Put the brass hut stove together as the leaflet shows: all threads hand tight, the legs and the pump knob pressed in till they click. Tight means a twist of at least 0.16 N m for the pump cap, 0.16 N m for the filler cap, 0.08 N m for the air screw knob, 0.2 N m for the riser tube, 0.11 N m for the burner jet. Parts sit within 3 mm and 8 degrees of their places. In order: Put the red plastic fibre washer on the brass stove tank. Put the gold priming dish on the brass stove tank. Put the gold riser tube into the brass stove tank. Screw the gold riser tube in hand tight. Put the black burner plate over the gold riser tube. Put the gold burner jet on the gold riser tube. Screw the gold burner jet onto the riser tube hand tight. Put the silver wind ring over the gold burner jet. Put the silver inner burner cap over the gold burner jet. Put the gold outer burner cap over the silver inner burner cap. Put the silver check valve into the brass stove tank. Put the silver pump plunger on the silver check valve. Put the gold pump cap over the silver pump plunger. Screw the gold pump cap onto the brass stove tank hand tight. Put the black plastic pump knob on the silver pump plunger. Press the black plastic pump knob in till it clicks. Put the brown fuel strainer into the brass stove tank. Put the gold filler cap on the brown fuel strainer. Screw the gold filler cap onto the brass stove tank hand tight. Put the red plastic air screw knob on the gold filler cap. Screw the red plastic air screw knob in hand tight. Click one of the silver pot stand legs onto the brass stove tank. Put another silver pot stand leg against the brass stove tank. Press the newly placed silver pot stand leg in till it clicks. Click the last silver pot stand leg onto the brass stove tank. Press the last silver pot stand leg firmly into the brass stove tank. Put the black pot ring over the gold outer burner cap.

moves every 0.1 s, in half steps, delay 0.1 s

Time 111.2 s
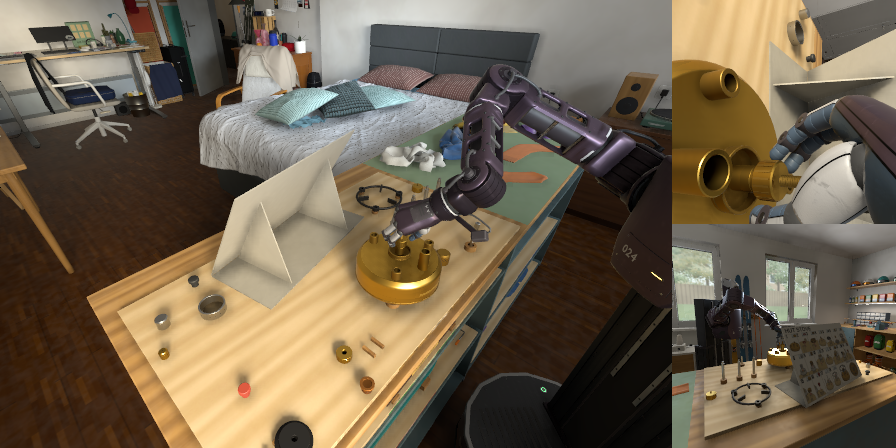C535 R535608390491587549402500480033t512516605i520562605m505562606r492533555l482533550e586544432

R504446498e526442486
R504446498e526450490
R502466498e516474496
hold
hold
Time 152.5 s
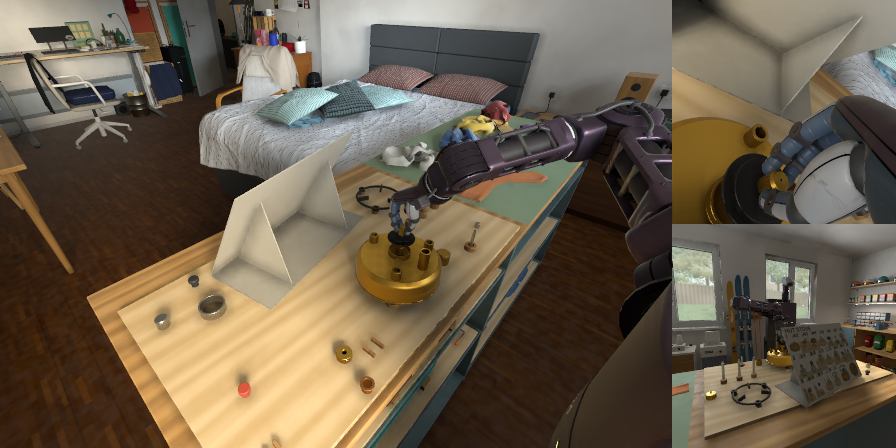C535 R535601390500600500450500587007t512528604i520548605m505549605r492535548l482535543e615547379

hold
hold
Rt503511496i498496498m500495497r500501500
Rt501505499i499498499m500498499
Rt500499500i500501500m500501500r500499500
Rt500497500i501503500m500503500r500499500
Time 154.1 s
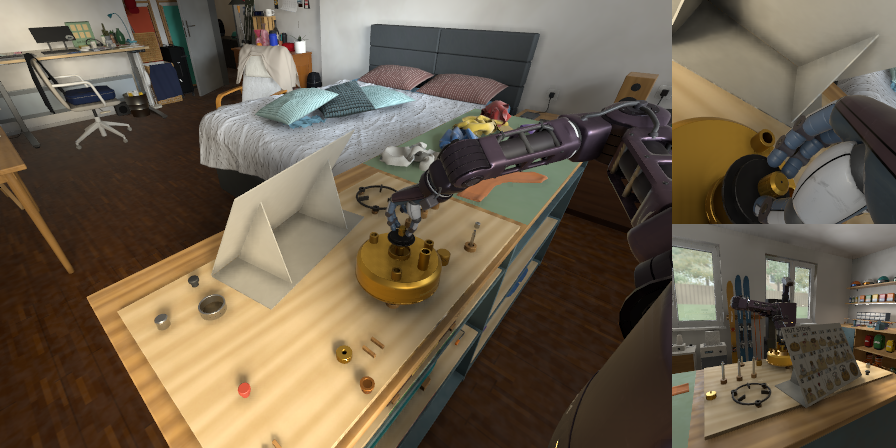C535 R535601390501600500428501569022t513523604i520557605m505557605r492534555l482533548e617547378

R499498499499402501500l501500501
R497498500499406501500t500499500l500500501
R497498500499408501500l500500502
R499498499501406501500
R499500499501400501500
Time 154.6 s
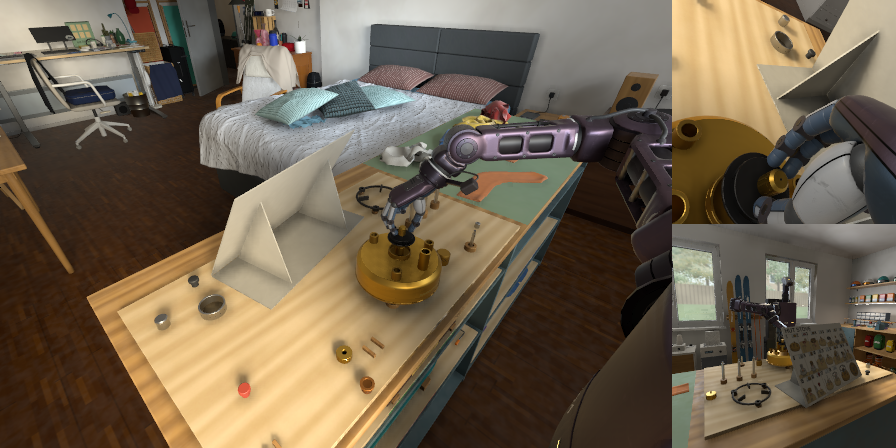C535 R535601390501600500401501488022t513522604i520557605m505557605r492534556l482533550e621550377

R499500496500390500500
R497498497500394500500
R497498497500408500500e424496514
R499500496500438500500
hold
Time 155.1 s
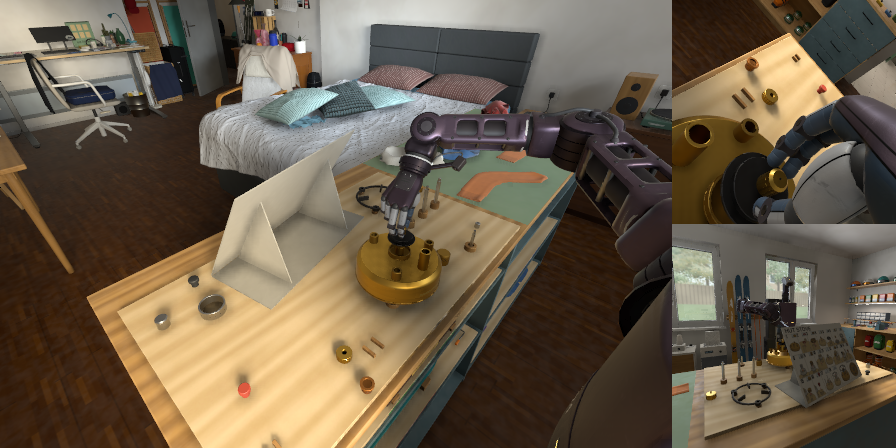C535 R534601390499600500447500415022t513522604i520557605m505557605r492534556l482533550e605552382

hold
R503498497501500499500
Rt500502500i500499500m500499500
Rt500504500i500496500m500496500
hold
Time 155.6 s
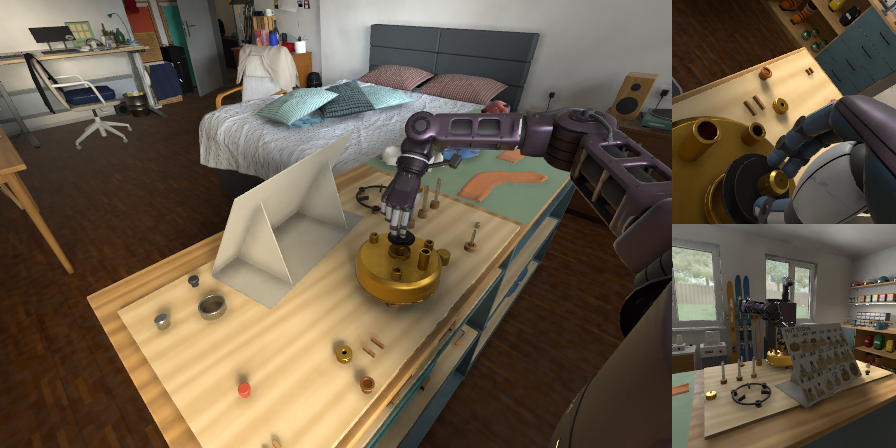C535 R535601390500600500451500413021t513522604i520556605m505556605r492534556l482533550e602551382

Rt500504500i500496500m500496500
Rt500503500i500496500m500496500
Rt500503500i500496500m500496500
Rt500504500i500496500m500496500
Rt500502500i500499500m501500500
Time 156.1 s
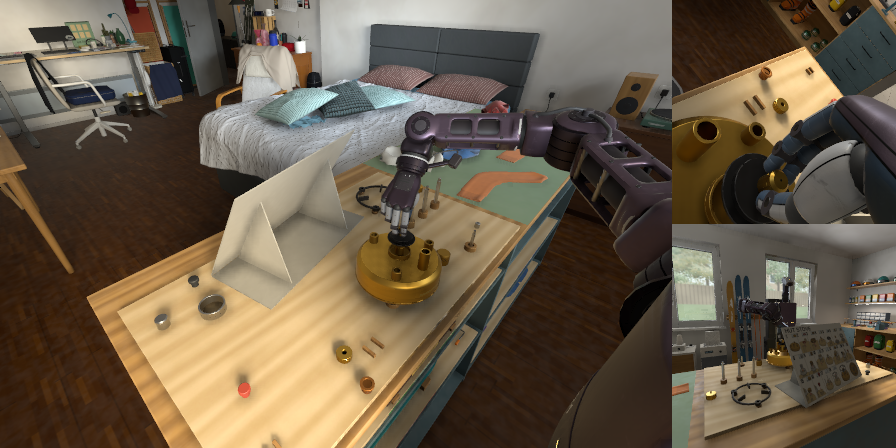C535 R535601390500600500451500413011t513527605i520550605m505550605r492534556l482533550e602551382

Rt500506498i499498499m500499499r500500498l500500499
Rt501510496i499496498m500497498l501500498
Rr500500497
R500498497500516500500t501510497i499494498m500495498l501500498
R500498497500540500500r500500498l501500498e538494493
R501498496500570500500t501510497r500500498
R501498499500598500500t501511497r500500498l500500498
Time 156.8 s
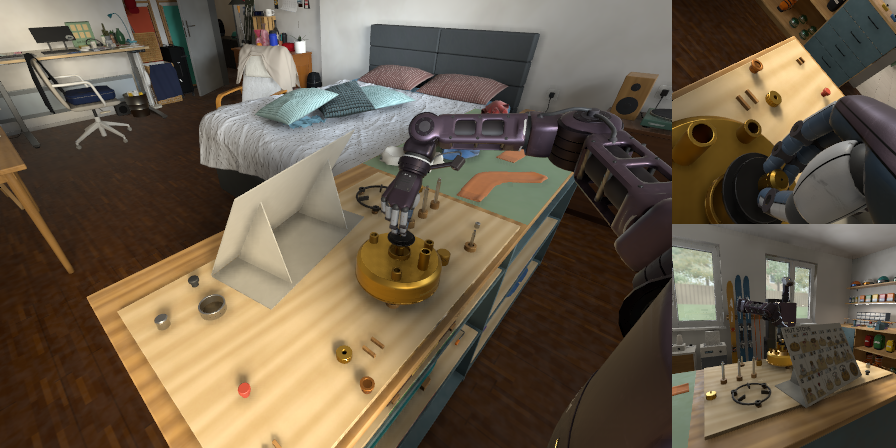C535 R535602390500600500440500420008t513528604i520550605m506549604r492534552l483533547e605551382

R501498499500606500500t502512496m499495498r500500498l500500498
R500498497501602501500t502513496i499493498m499493498r500500498e561488479
R500498497501596501500m499493497r500500498l500500498
R500498497500590503500r500501498
R500498497499590501500l500501499
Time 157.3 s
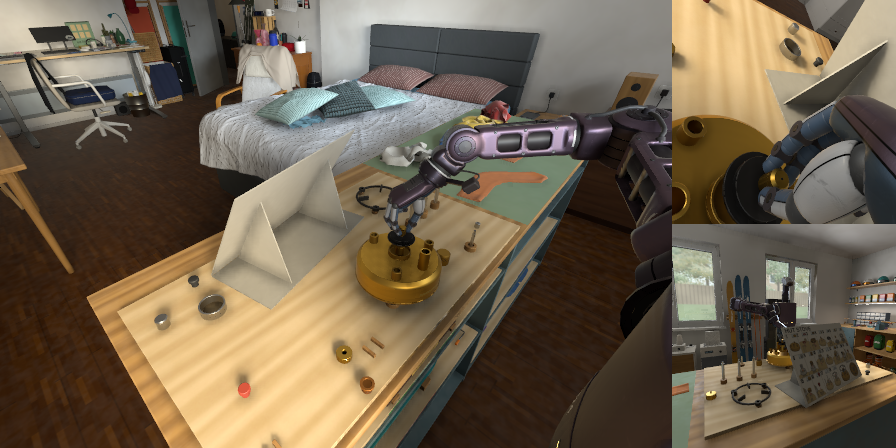C535 R535602390501600500401501490007t513529604i520550605m505549605r492533550l482533545e621549377

R497498497500592500500l500501499
R497498497500598500500
R499498499500598500500r500501499l500501499
R499498499500592500500
R499498499503570500500
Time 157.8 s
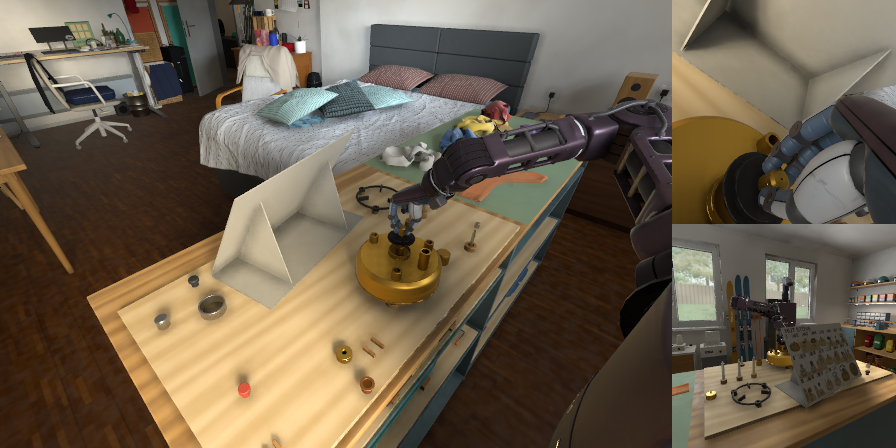C535 R535602390500600499433500574007t513529604i521549605m505549604r492534548l482534543e618546378

R499498499503536500500
Rr499501499
hold
hold
Rt501507498i499496499m500497499
Rt500501500i500499500m500499500
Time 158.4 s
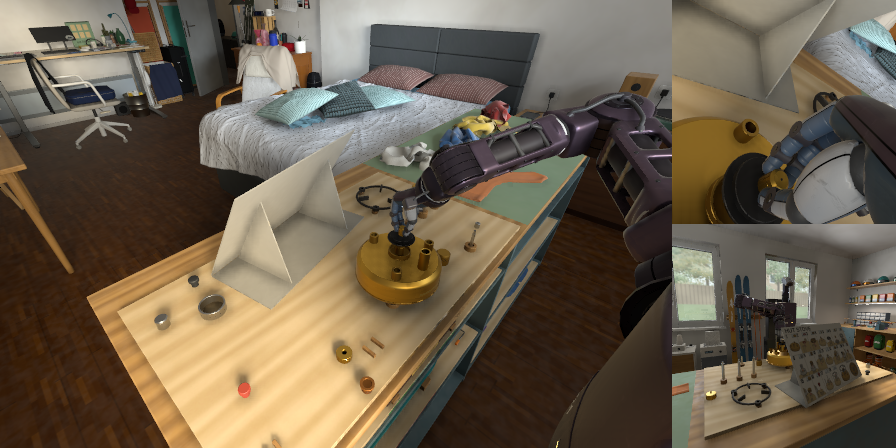C535 R535601390500600501460499591008t512528604i521549605m505549605r491536547l482535543e610544380

Rt500498500i500502500m500502500r501500500
Rt500496500i500504500m500504500
Rt500495500i500507500m500506500r500500501l500500501
Rt500495500m500506500r500498505l500499503
Rt500497500i499504500r500499504l500498505
Rt500499500i499501500r500498504l500499503
R499500499500488500500r500500504
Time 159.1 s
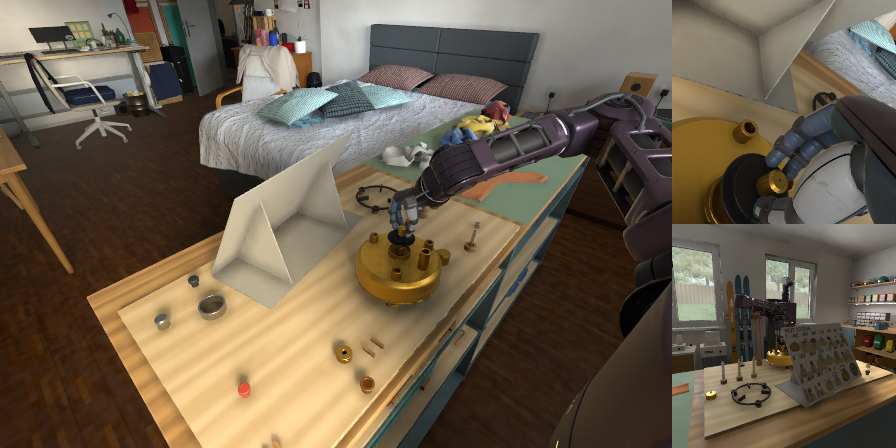C535 R535601390500600501460499591022t512522604i521556605m505556605r492534550l482534545e610544380

R499500499499466499500m501500501r500500504l501500501
R501498499499440499500l501499503
R501498496500414500500e561520484
R501498496500398500500
R499498499500400500500
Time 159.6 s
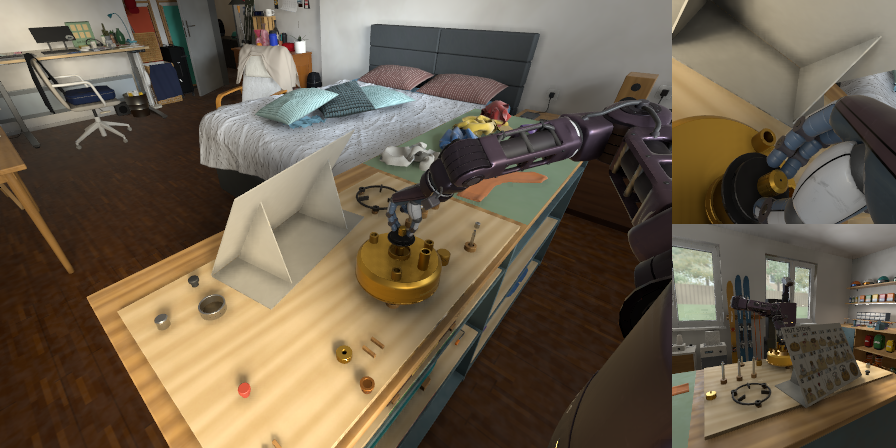C535 R535602390501600500426501568022t512522604i520557605m506556606r492534555l482532549e619547378

R497500500500406503500
R497500500499406501500
R500498500500408500500
R499498499500402500500
R497500497500394500500
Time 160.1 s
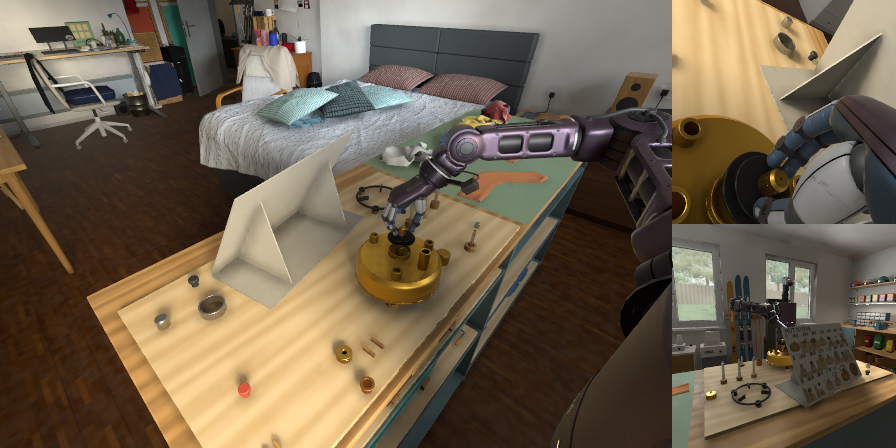C535 R535601390501600500401501486022t512522604i520557605m506556606r492534555l482532550e620550378

R497500497499392501500
R499500496499402501500e425498516
R499500496500426500500
R500498497501462499500
R501498496501488499500
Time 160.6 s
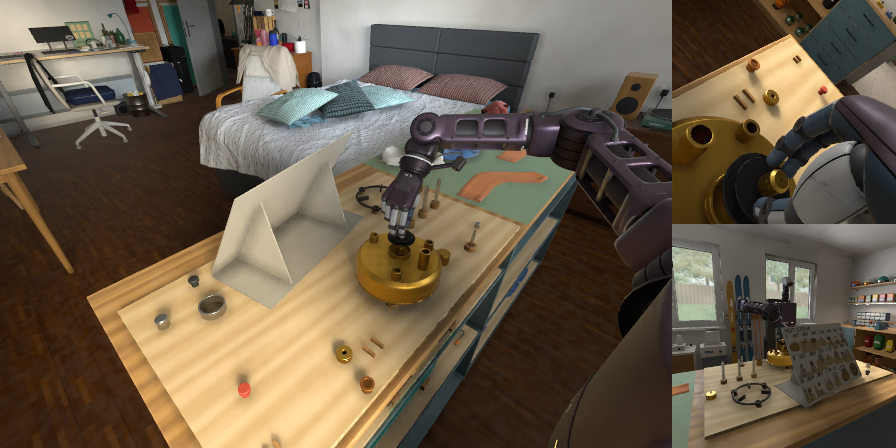C535 R535601390500600500447500415022t512522604i520557605m506556606r492534555l482532550e603551382

hold
R500498497500500500500
hold
hold
Rt500505500i500495500m500494500
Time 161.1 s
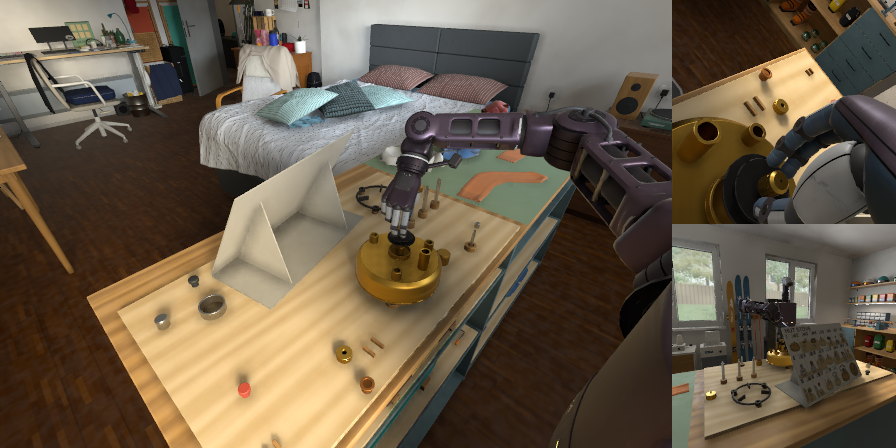C535 R535601390500600500451500413022t512522604i520557605m506556606r492534555l482532550e602551382

hold
Rt500505500i500494500m500494500
Rt500505500i500494500m500495500
Rt500505500
Rt501505498i499498499m499497498
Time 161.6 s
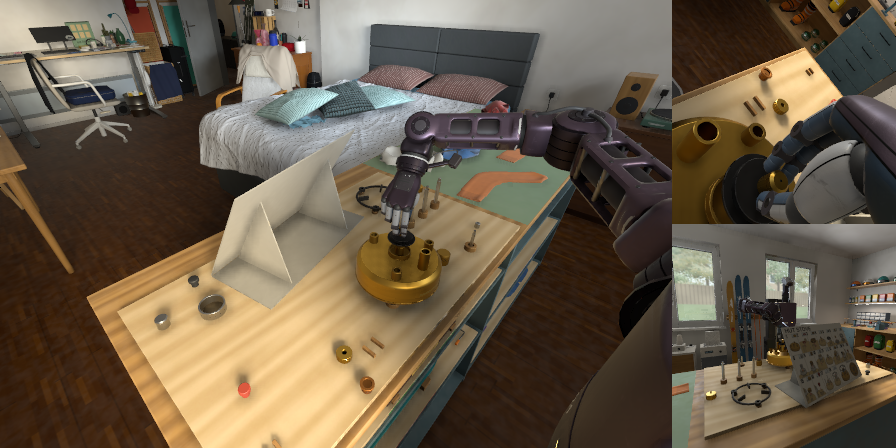C535 R535601390500600500451500413011t512527605i520551606m506550606r492534555l482532550e602551382

Rt501510497i499496498m499495497r500500498l500501499
Rt502515494i499494497m499493496l501500498
R500500497500508500500r500500497l501500498
R500498497500530500500t502515495i499492497m500492496l501500498
R499498499503558500500m500492497r500500498l500500498
R499498499503588500500i498493498r500500498l500500498
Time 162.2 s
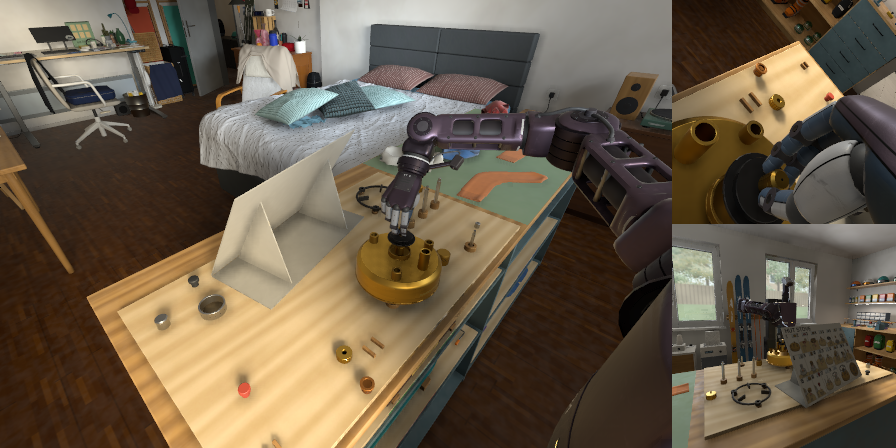C535 R535602390500600500443500418007t513529604i521549605m505549605r492534552l483533547e604551382

R500498497500604500500t501512496i498494498m500493497r500500498l500500498e576494480
R500498497499604501500t501513496i498493498r500500498l500500498
R500498497500600503500t501514495m499492496r499500498
R500498497501596501500r499500498l500501499
R499498499500594500500r500501498l500501499
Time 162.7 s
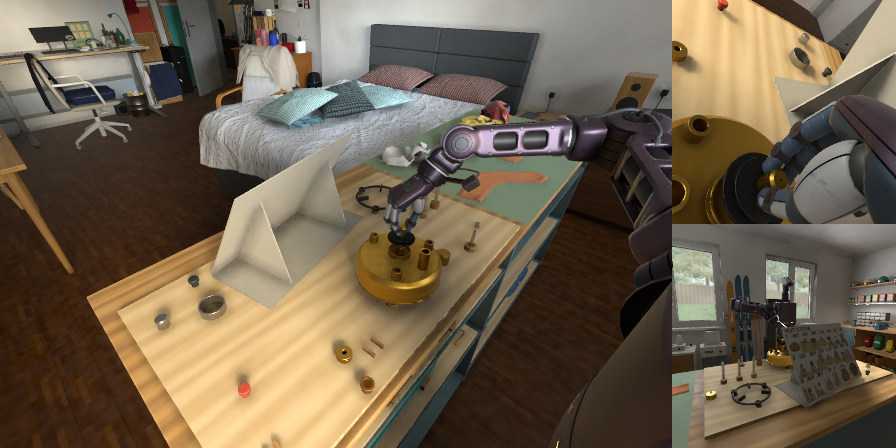C535 R535602390501600500402501482008t513529604i520549605m506549605r492534550l483533545e621550377

R499500499500594500500
R499498499500598500500
R499498499501600501500
R497498500501592501500e446476514
R497498500501578501500t500514495i498492497m501493497r499501499l500501499
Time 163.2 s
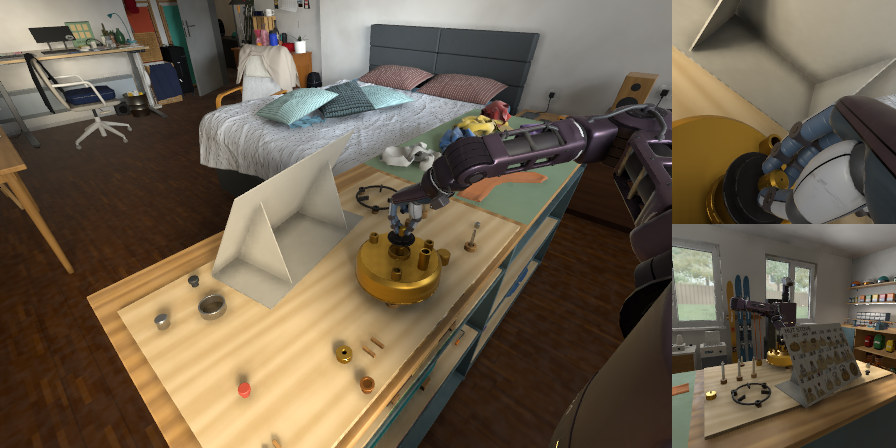C535 R535602390501600500429501570007t513529604i520549605m504548605r492535548l482534543e618548378

R499498499500546500500
hold
hold
R499498499500500500500t501514495i498494497
Rt501507498i499497499m499497499
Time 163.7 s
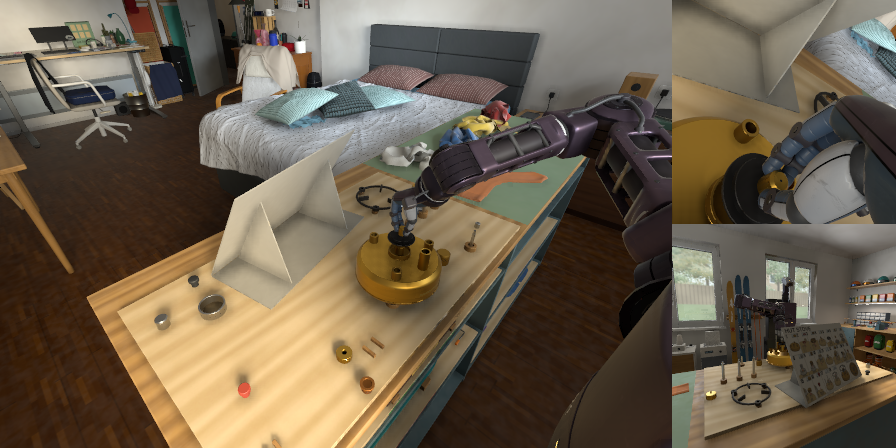C535 R535602390500600500459500591008t512528604i520548605m506548605r491536547l482535543e610545380

Rt500499500i500501500m500501500
Rt500498500i500502500m500503500
Rt500496500i500504500m501504500
Rt500495500i500507500m500508500r500500501l500500501
Rt501495500m500506500r500499503l500499504
Rt501498500r501497504l500499503
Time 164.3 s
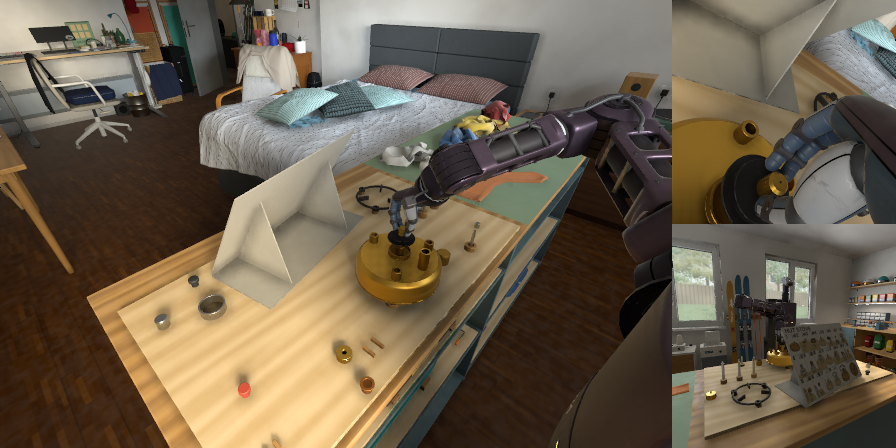C535 R535601390500600500459500591017t512523604i520553605m506553605r491536547l482535543e610545380

Ri500501500r500499505l501499505
R500500497500486500500t500501500
R500500497500462500500r500500502l501499503
R500500497500434500500r500500502
R501498499500408500500l500500501
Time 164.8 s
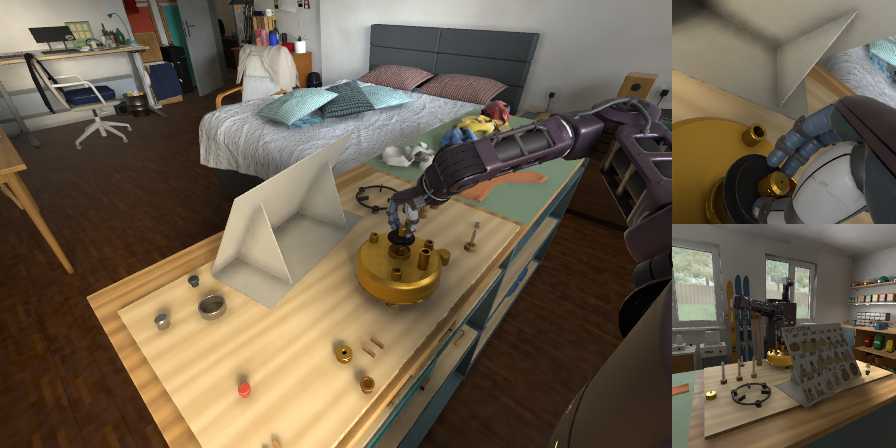C535 R534602390500600500443500582023t513522604i520557605m506557605r492534553l482533549e613546379

R501498499500398500500r500500502l500500501e549514484
R499498499500400500500
R499498499500406500500
R497498500499408501500
R497498500500406503500
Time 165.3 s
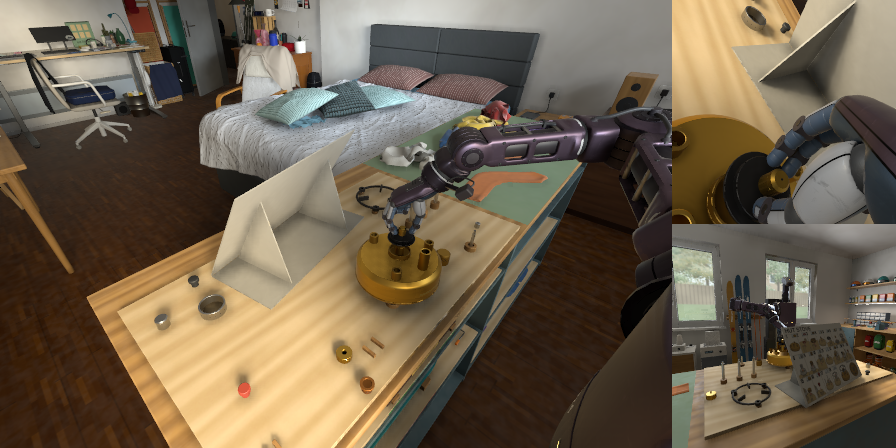C535 R535602390502600500401501517022t513522604i520557605m506557605r492534555l482533550e622549377

R499500499501400501500
R499500496500392500500
R499500496500394500500
R497498497500404500500e422500516
R499498496500430500500
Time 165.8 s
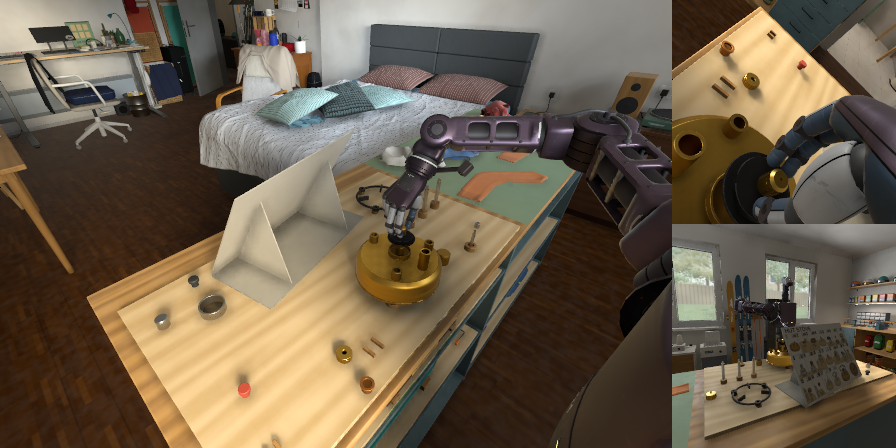C535 R535602390500600500433500426022t513522604i520557605m506557605r492534555l482533550e610552381

R499498496500468500500
hold
hold
hold
hold
Rt500505500i500496500m500495500
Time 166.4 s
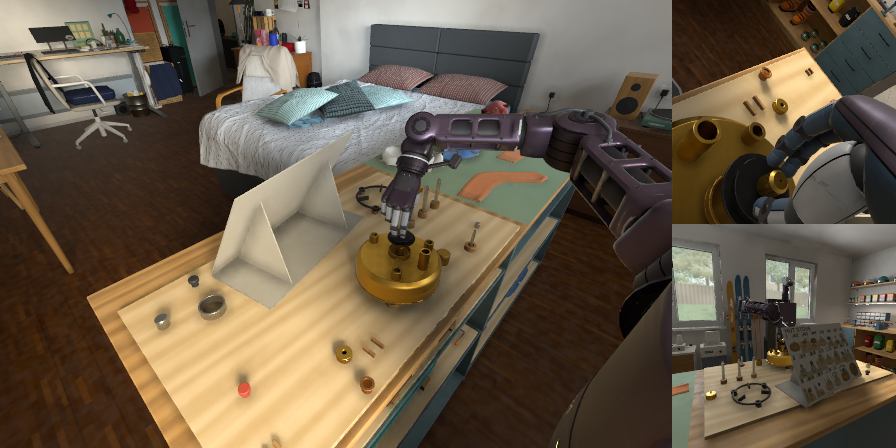C535 R534601390499600500451500413022t513522604i520557605m506557605r492534555l482533550e602552382

hold
Rt500505500i500495500m500494500
Rt500505500i500495500m499494500
Rt500499500i500495500
Rt500502499i499500500m500499499
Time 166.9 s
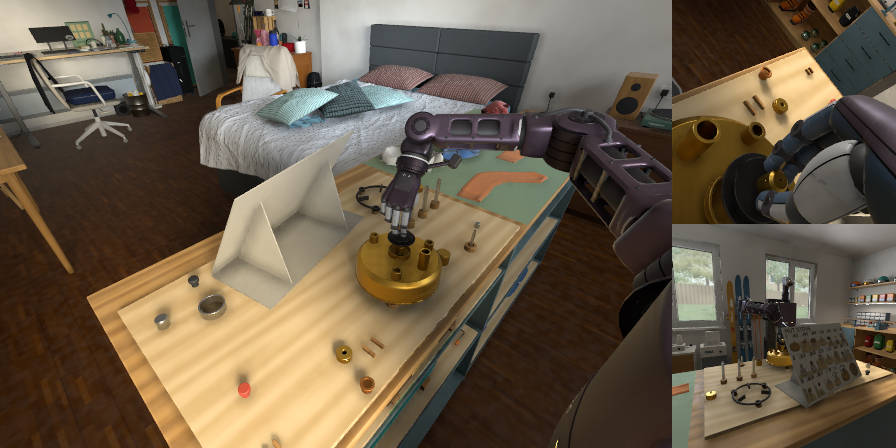C535 R534601390500600500451500413011t513527605i520551605m505550606r492534555l482533550e602552382

Rt501508498i499498499m500497498r500500499l500500499
Rt501514496i499496498m500495497r500500497l500500498
R500500497500504500500t502516495i499494498m500494497l501500498
R500498497500524500500l501500498e520492497
R500498497501548499500i499493498m499493497r500500498l501501498
R501498496501580499500r500500498
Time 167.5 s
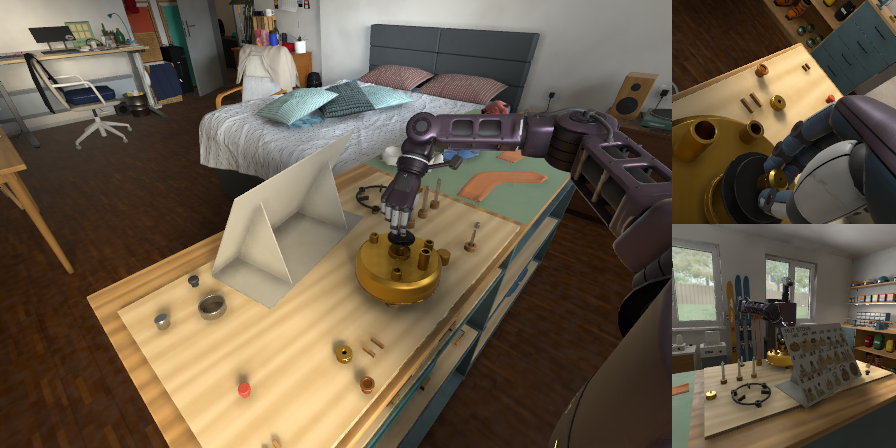C535 R534602390500600500445500416008t512529604i520550605m506549605r492533553l483533548e603551382

R503498497500602500500r500500498l500500498
R501498496500604503500e572496478
R500498497500600503500m500495498r500500498l500500498
R499498496501596501500
R499498496500592500500
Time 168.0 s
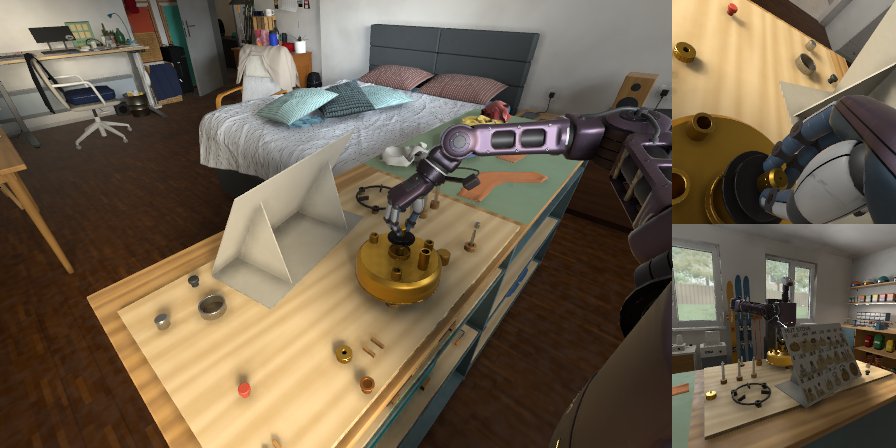C535 R535602390501600500401501485007t512529604i520550605m504547604r492533550l482533545e620550378

R499498496500590500500i498492497r500501498l500501499
R499498496500594500500
R497498497501600501500
R497498497501594501500
R497498497503586500500r499501499l500501499e438474514
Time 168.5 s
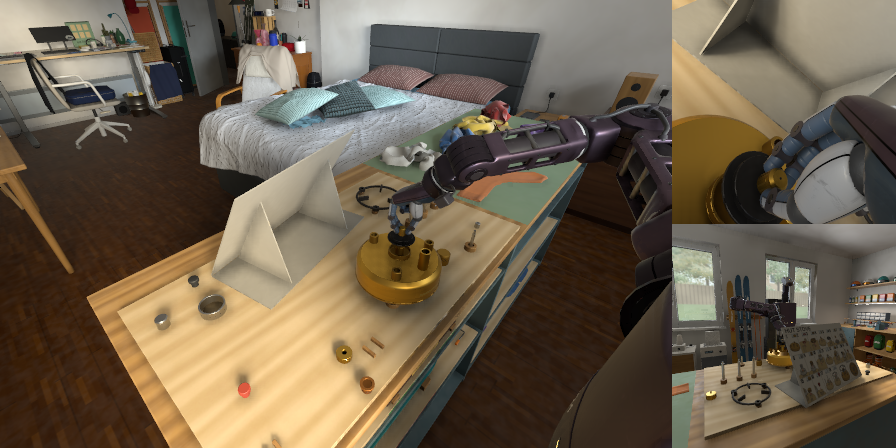C535 R535602390500600499425501566007t511529604i520550605m504547605r492534548l482534544e620548378

R496498499501560499500
R496498499501526499500
hold
hold
Rt504513496i499493498m500497499r500501500
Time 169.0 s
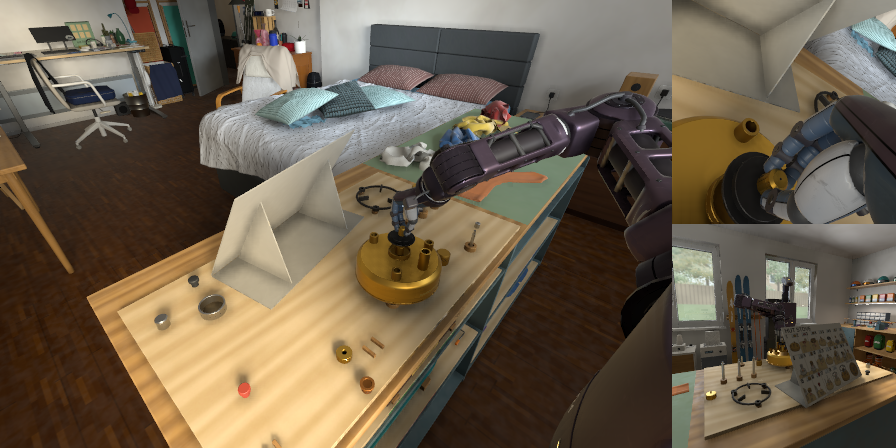C535 R535602390499600500460500591007t511529604i520550605m504547604r491535547l482535543e611544380

Rt502506498i500497499m500499499
Rt500499500i500501500m500501500r500499500
Rt500497500i500503500m500502500r500499500
Rt500496500i500505500m500504500
Rt501495500i500506500m500508500r500500502l500499501
Rt502495500i500504500m501508500r500499503l500498504
Rt502498500m501505500r500499506l500499503
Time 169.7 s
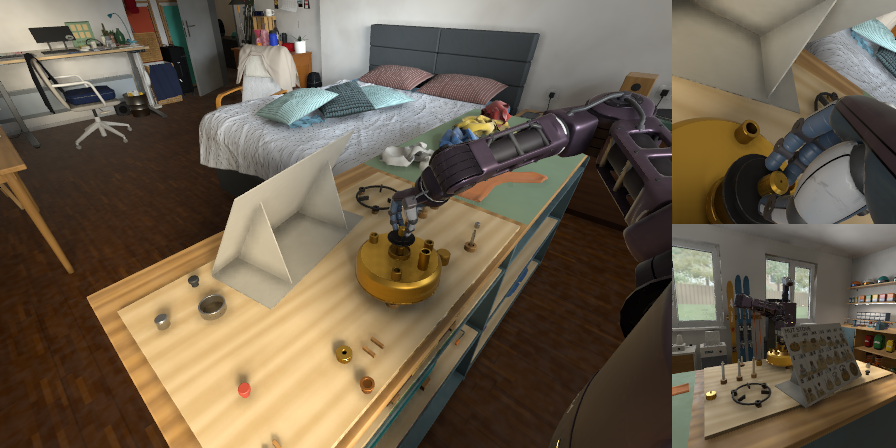C535 R535602390500600500459500591014t510525604i520554605m504551605r491535547l482535543e610544380

Rl501498503
R501500499500484500500l501499503
R500500497500460500500r500500502
R500498497500432500500r500500502
R500498497500410500500l500500501
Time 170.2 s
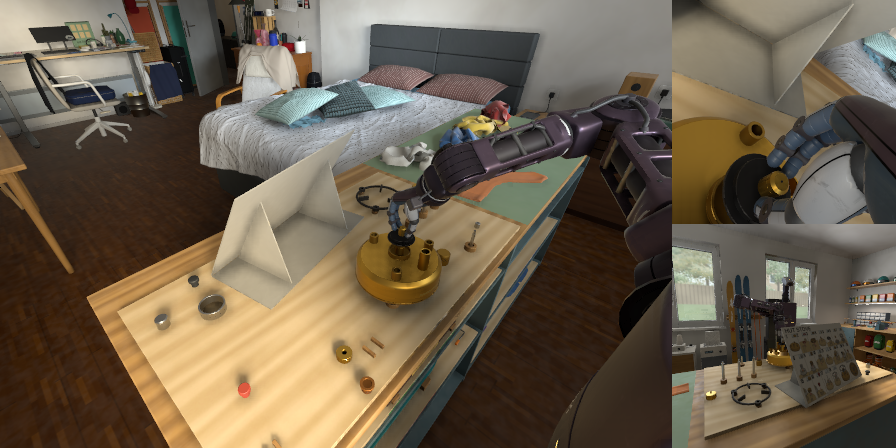C535 R534602390500600500447500585022t512522604i520557605m505557605r491534553l482532548e614545379

R501498499500402500500r500500501l500500501
R500498500501404501500l500500501
R497498500501408501500
R497498500500408500500
R499498499500408500500
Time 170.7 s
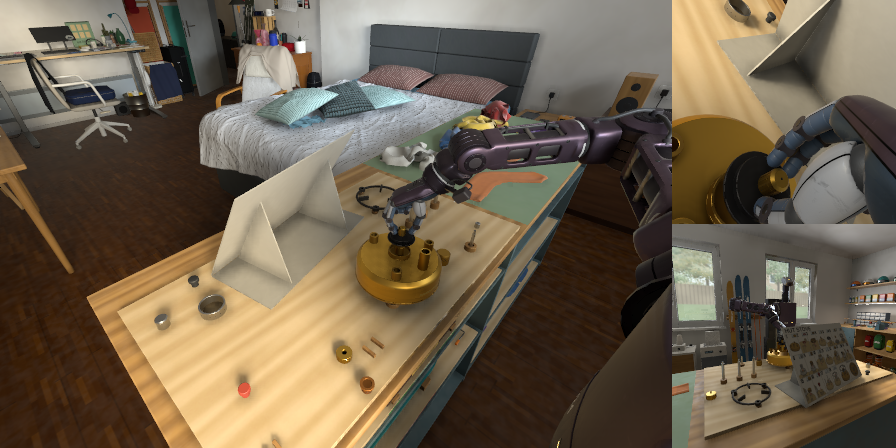C535 R535602390501600500402501518022t512522604i520557605m505557605r491533555l482532550e623550377

R497500497500402500500
R497500497500392500500
R497500497499392501500e424500520
R497498497499404501500
R499498496500428500500
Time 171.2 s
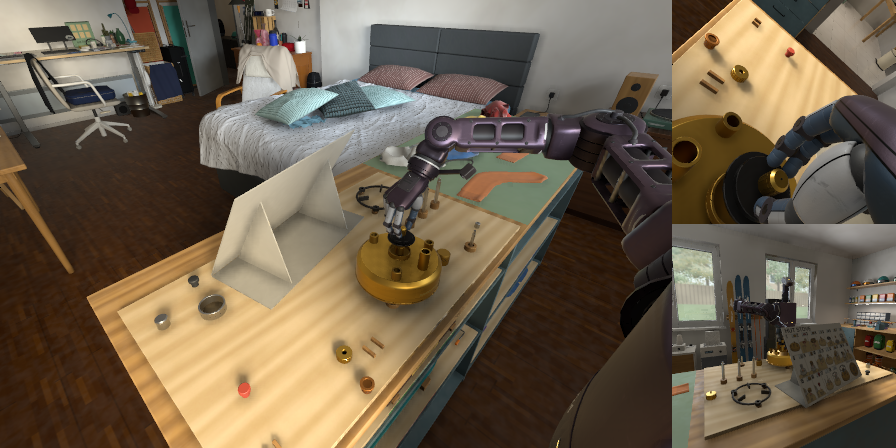C535 R535602390500600500420501440022t512522604i520557605m505557605r491534555l482532550e610551381

R501498496501462499500
R503500497501490499500
hold
R500498497
hold
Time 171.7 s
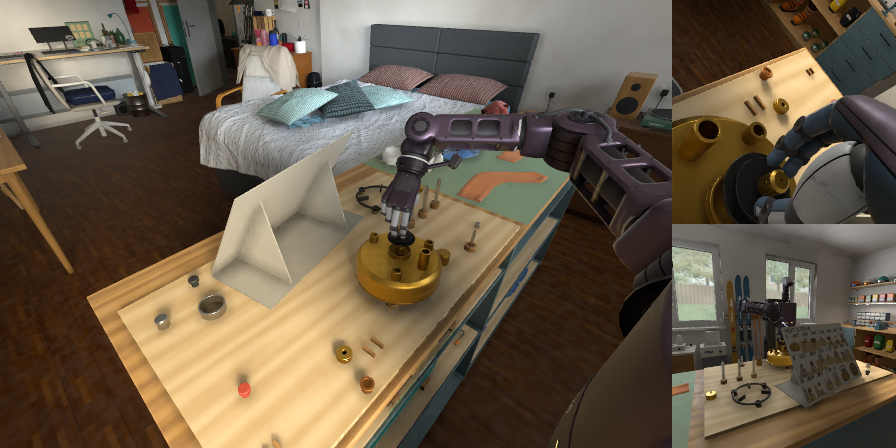C535 R535602390500600500452500412022t512522604i520557605m505557605r491534555l482532550e602552383

hold
hold
R499498496
hold
hold
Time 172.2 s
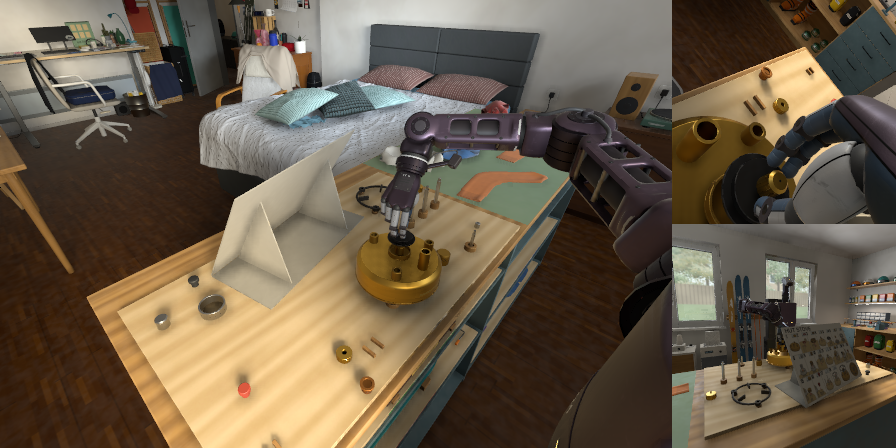C535 R534601390500600500451500413022t512522604i520557605m505557605r491534555l482532550e602552383

hold
Rt500504500i500496500m500496500
hold
Rt500504500i500495500
Rt500503500i500495500m500496500
Rt500499500i500495500
Ri500496500m500496500
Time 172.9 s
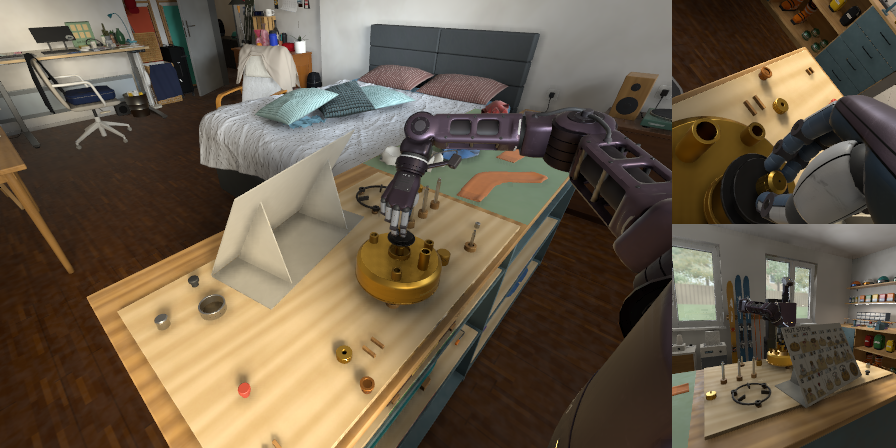C535 R534601390500600500451500413014t512526604i520551605m505553605r491534555l482532550e601552383

Ri500499500m500496501
Rt501505499i499498499m500500499
Rt501508499i499497499m500500499r500500498l501501498
hold
R500498497500510500500i499496499m500498500r500500497
R500498497500532500500t500507498i499494498m500497499l500500498
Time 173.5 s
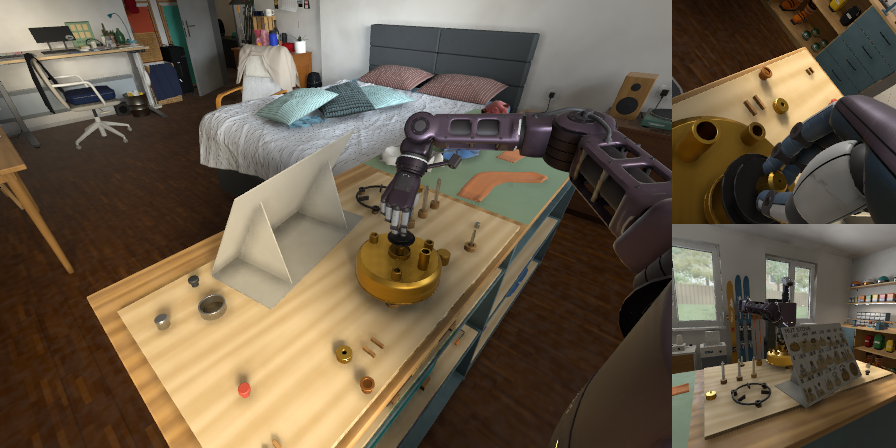C535 R534601390500600500451500413010t513527604i520549606m505550604r492534554l482533548e602552383

R500500497500562500500r500500498e555496490
R501500499500592500500t501509498i499494498m500497499r500500498l500500498
R500498497501606501500t502510497i499493498m500496499r500500498l500500498
R500498497501602501500t503511497r500500498
R500498497500598500500t503512496i498492497m499494497r500501498l500501498e549490481
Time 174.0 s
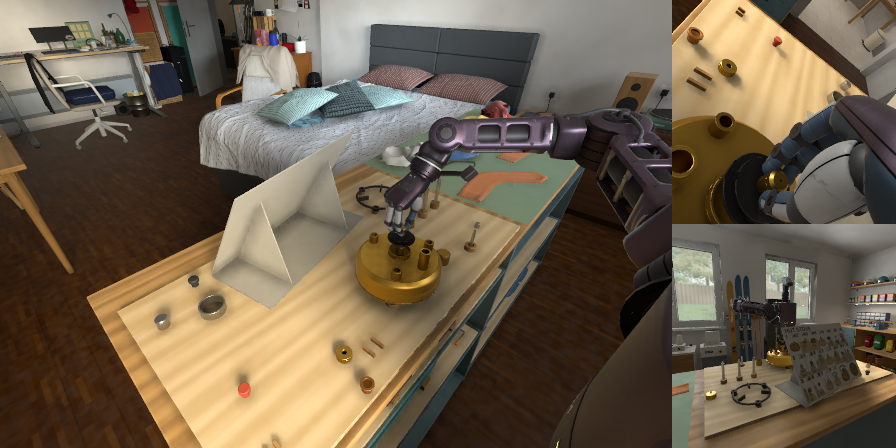C535 R535602390501600500410501457008t511528604i520548605m505549605r492533551l482533545e615551379

R500500497499594501500t504514496i498491497r500501498
R499498496501594501500
R499498496501596501500r500501499l500501499
R497498497500598500500t504513495r500501499
R497498497500598500500
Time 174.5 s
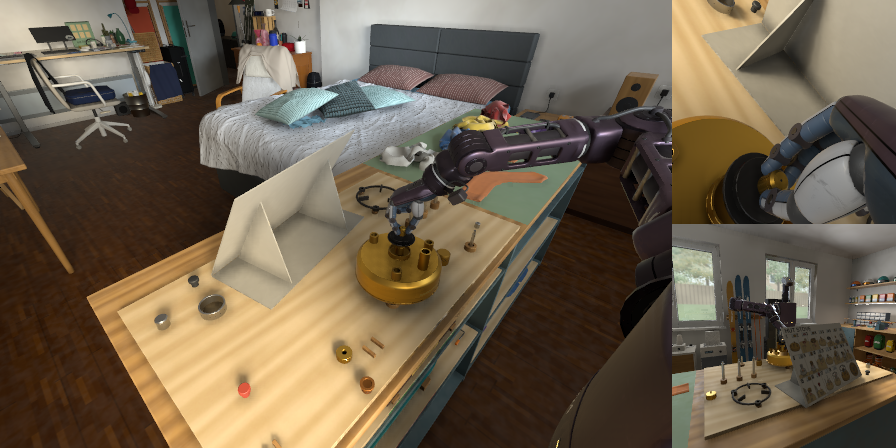C535 R535602390500600500410500543007t511529604i521548606m504549604r492534548l482535543e622549377

R497498497501592501500
R499498499503576500500
R499498499501542499500
hold
hold
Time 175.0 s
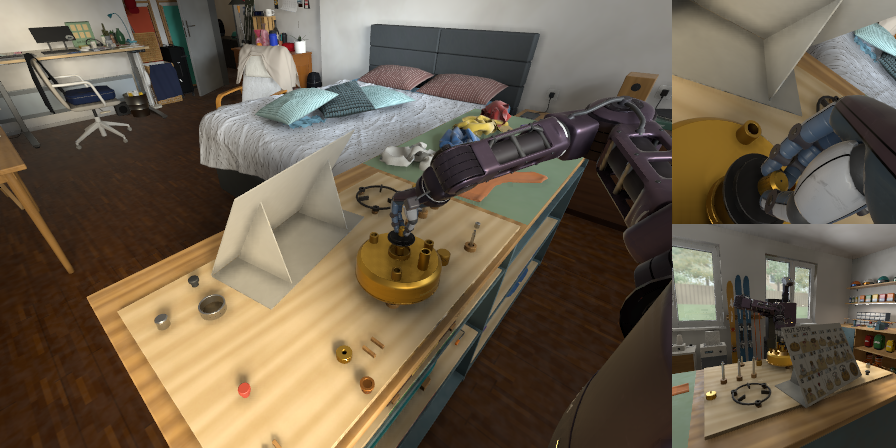C535 R535602390499600500458500591007t511528604i521547605m504548604r492535547l482535543e611546380

Rt505513496i498493497m500495498r500501499
Rt502506499i499497499m500498500
Rt500499500i500501500m500501500r500499500
Rt500498500i500503500m500503500r500499501
R499498496500502500500t500496500i500504500m500505500
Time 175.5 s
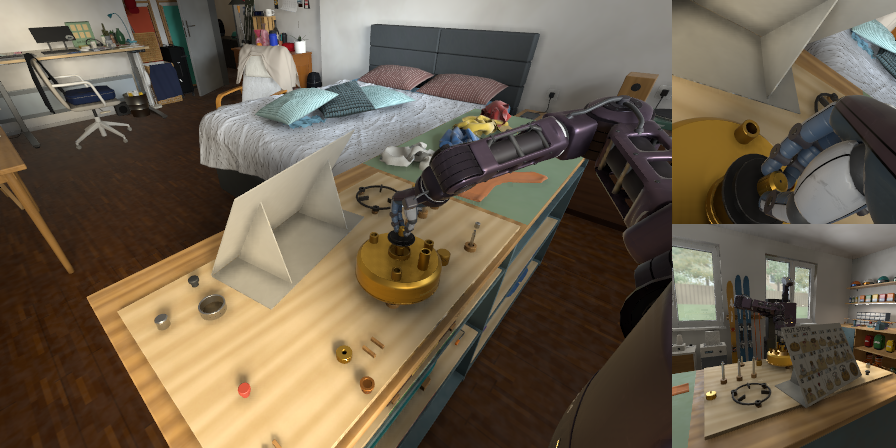C535 R535602390500600500459500591009t511527604i521548606m504549605r492536547l482535543e611546380

Rt501494500i500509500m500507500r500500502l500500501
R500500497t502495500i500507500m500505500r500499503l501498504
Rt502499500m501503500r500501504l500499503
Ri499501500r500499505l500499504
R499500499500482500500l500499503e516498496
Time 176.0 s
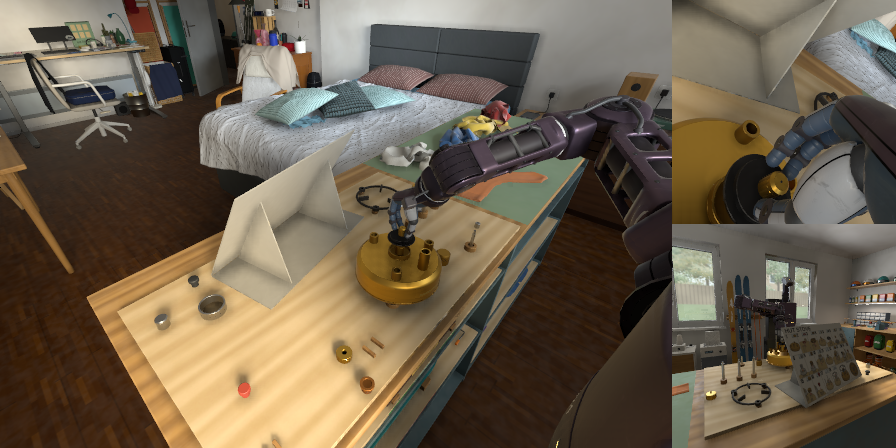C535 R534602390500600500460500591023t512521604i521557606m505556605r492534550l482534546e611546380

R499498499500458500500r500499503l501499503
R500498497500430500500
R503500497499408499500l500500501
R501498499500398500500r500500501l500500501
R499498499501400501500
